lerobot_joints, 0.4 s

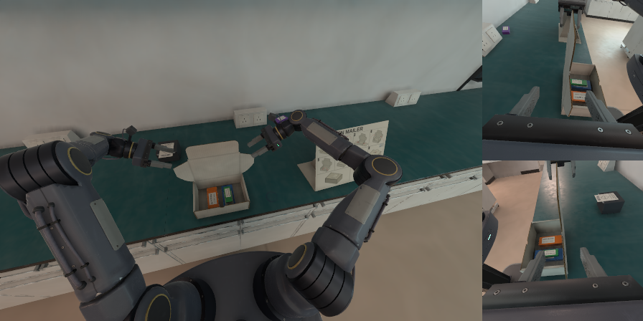R joints 50 62 76 76 -23 74 -75, 539 -166 240, -2 84 -55, 100 0 -3, 61. L joints 1 44 -26 71 54 91 -122, 553 186 248, -1 -87 -50, -100 -1 3, 80. Torso joints 579. Base. Camera 50 -17 741, 65 -13 -75, -20 -98 0
{"right_j1.pos": 49.7, "right_j2.pos": 61.6, "right_j3.pos": 75.8, "right_j4.pos": 76.5, "right_j5.pos": -23.0, "right_j6.pos": 73.7, "right_j7.pos": -74.7, "right_grip.pos": 55, "left_j1.pos": 1.0, "left_j2.pos": 43.6, "left_j3.pos": -26.5, "left_j4.pos": 70.9, "left_j5.pos": 53.5, "left_j6.pos": 91.2, "left_j7.pos": -122.3, "left_grip.pos": 73, "t1.pos": 579.1, "forward.pos": 0.0, "left.pos": 0.0, "turn_left.pos": 0.0}

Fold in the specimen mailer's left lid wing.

{"right_j1.pos": 45.4, "right_j2.pos": 66.1, "right_j3.pos": 72.5, "right_j4.pos": 82.6, "right_j5.pos": -27.2, "right_j6.pos": 62.8, "right_j7.pos": -71.5, "right_grip.pos": 36, "left_j1.pos": 2.4, "left_j2.pos": 52.8, "left_j3.pos": -26.1, "left_j4.pos": 58.9, "left_j5.pos": 56.7, "left_j6.pos": 92.4, "left_j7.pos": -119.2, "left_grip.pos": 73, "t1.pos": 579.2, "forward.pos": 0.1, "left.pos": 0.0, "turn_left.pos": 0.0}
